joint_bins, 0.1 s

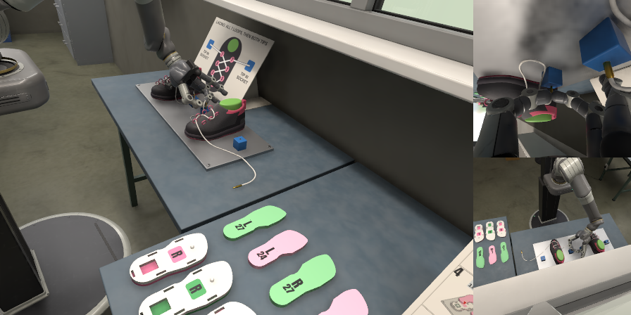R joints 28 53 41 113 103 -84 -99, 625 -131 61, 29 -67 -69, 92 38 2, 0, tips 0 -13 158, 30 95 176, 0 8 161, -30 95 176. Torso joints 754. Base. Camera 50 -923 532, 56 59 -58, 76 -64 9

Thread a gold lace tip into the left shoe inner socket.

130 130 130 128 127 126 129 0 128 128 128 128 128 128 128 130 129 128 127 129 128 128 128 128
